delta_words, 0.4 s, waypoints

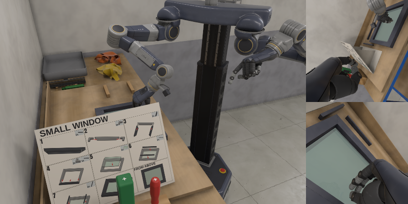R -63 671 1022, -5 98 17, -95 0 -33, 0, tips 15 36 124, 24 50 125, 6 50 125, -9 40 66, -22 39 60. L 348 419 817, -15 90 -40, 99 14 -5, 0, tips 33 -78 95, 29 -110 121, 6 -40 64, -10 -38 58, -22 -37 54. Base. Camera 749, 0 51 86, 100 1 0

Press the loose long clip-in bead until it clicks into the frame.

R left 83 up 1 near 27 tipaway 0t500507500i500500500m500499500r500500500l500500500 L left 1t500500500i500499500m500500501r500500500l500500500 B500500500
